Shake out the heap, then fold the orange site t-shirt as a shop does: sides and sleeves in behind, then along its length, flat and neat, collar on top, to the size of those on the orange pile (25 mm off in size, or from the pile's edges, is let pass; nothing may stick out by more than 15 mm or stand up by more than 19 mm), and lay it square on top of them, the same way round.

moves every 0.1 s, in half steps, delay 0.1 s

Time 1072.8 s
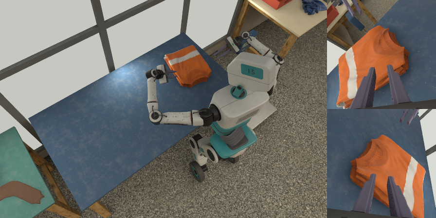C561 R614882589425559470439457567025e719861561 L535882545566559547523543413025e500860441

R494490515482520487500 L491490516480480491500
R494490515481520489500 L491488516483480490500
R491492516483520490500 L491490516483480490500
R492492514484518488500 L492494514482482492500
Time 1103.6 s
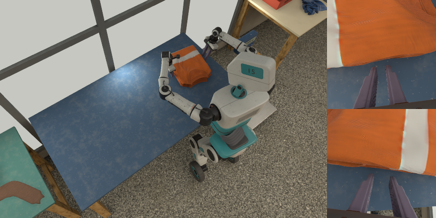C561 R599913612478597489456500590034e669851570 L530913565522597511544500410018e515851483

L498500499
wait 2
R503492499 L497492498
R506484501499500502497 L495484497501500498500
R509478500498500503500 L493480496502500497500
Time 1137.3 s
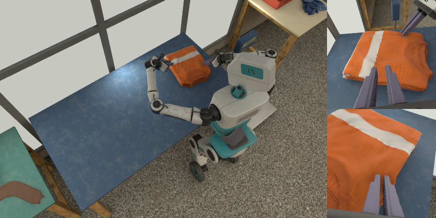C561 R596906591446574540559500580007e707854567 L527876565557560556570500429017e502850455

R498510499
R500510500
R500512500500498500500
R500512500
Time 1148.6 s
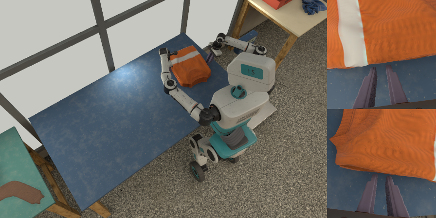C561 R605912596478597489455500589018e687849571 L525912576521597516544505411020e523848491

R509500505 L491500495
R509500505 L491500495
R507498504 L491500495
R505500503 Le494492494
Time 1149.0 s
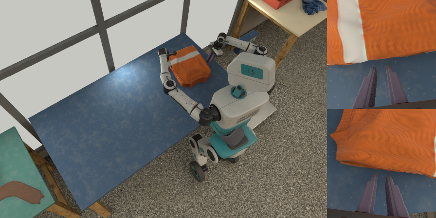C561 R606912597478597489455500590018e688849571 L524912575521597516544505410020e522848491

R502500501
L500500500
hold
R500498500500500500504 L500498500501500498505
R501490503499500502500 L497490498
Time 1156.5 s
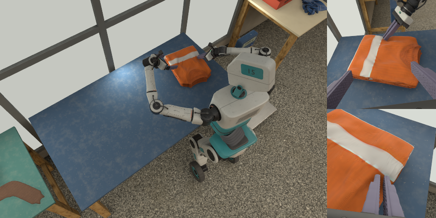C561 R586909610446574540560500580007e696851570 L524863558556561556570500429128e501845451

R500494500
R500488500
R500484500
R503480499
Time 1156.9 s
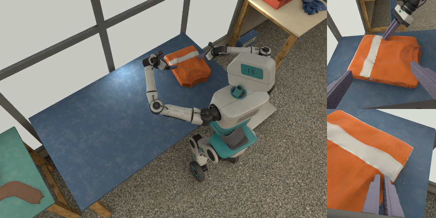C561 R586906610446574540560500580007e696850570 L524863558556561556570500429128e501845451

R503476499500498500504
R503472499501500498500
R503472499499502497518
R506470494497504498500
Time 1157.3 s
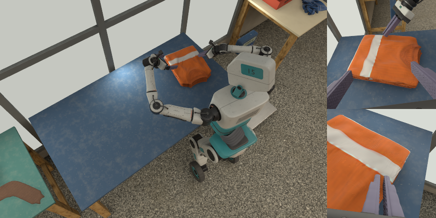C561 R587901609447575540560500580007e697848570 L524863558556561556570500429128e501845451

R511468492496506495532
R516470488496506495500
R518468485496506495540
R521468482496508495540
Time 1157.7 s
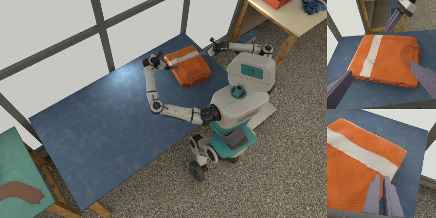C561 R590894607451578539563500577007e697844570 L524863558556561556570500429128e501845451

R522468480497508496540
R523470479497506496536
R522472480496504495523
R520476481496504495500e507474495
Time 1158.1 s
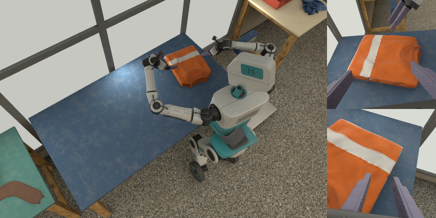C561 R595887602456580540567500574047e700840569 L524863558556561556570500429128e501845451

R518478485497504496500e509482496
R510488490e501492498
hold
hold
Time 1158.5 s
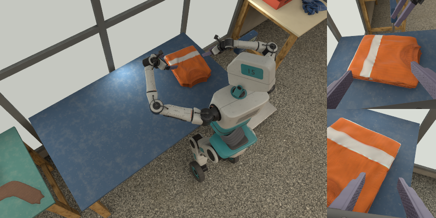C561 R597884600458581540568500573070e701837568 L524863558556561556570500429128e501845451

hold
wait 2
R505494503501494503504
R509486505502488505510
R511482504502482505500
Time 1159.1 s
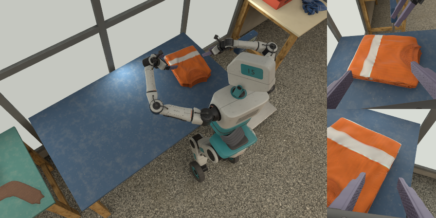C561 R598883601455581539566500575070e703838568 L524863558556561556570500429128e501845451

R512482502503478506509
R514480503502476508500
R516478504502474508508
R518476505502472508500
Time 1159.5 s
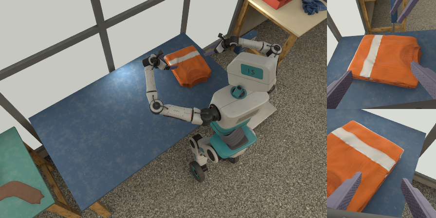C561 R601879601445577532552502585094e712840565 L524863558556561556570500429128e501845451

R518476505502472508508
R519474504502472508500
R520474505502470508508
R520474505502470508500
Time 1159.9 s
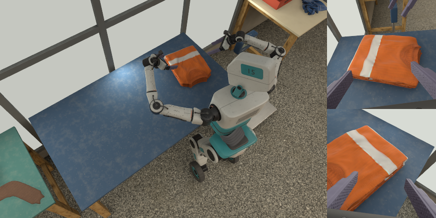C561 R605873602435573520533503594110e718843563 L524863558556561556570500429128e501845451

R520474505504472509507
R519474504504472509500
R517476503502472508506
R517478503503476506500
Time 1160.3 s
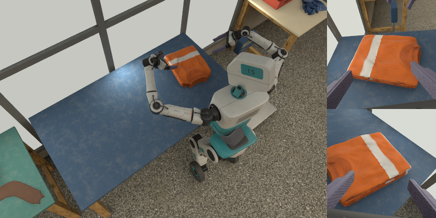C561 R609868603427568507511502599124e720845562 L524863558556561556570500429128e501845451

R517482503503478506504
R515484502502480505500
R511486501503484504500
R504492500501492503500
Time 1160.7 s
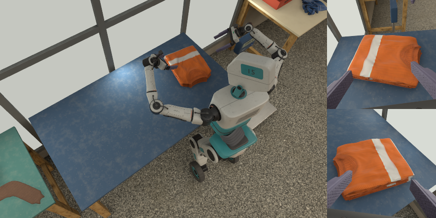C561 R613863604424564496495501600128e719846562 L524863558556561556570500429128e501845451

hold
R500500500500500500500
hold
hold
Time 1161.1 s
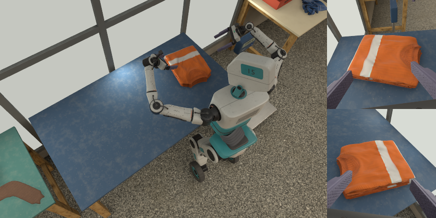C561 R613863603423564494492500600128e719846562 L524863558556561556570500429128e501845451

hold
hold
hold
hold
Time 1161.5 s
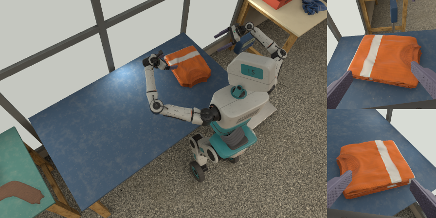C561 R613863603423564494493500600128e719846562 L524863558556561556570500429128e501845451

hold
hold
hold
hold
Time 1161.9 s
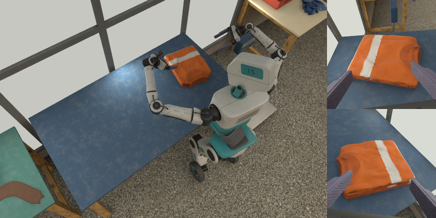C561 R613863603423564494493500600128e719846562 L524863558556561556570500429128e501845451

done
